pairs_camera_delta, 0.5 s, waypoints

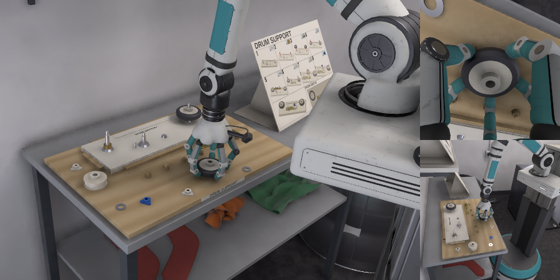R -1 70 1316, -7 87 50, -98 3 -19, 74, tips 0 -45 147, 43 -14 146, 27 37 146, -26 36 147, -42 -14 146. Base. Camera 748, 7 -86 -50

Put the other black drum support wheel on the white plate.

position x=-64 y=-42 z=-8 grip=-15 thumb thumb_x=+0 thumb_y=+14 thumb_z=-4 index index_x=-18 index_y=+6 index_z=-5 middle middle_x=-11 middle_y=-16 middle_z=-6 ring ring_x=+12 ring_y=-16 ring_z=-6 little little_x=+17 little_y=+6 little_z=-5
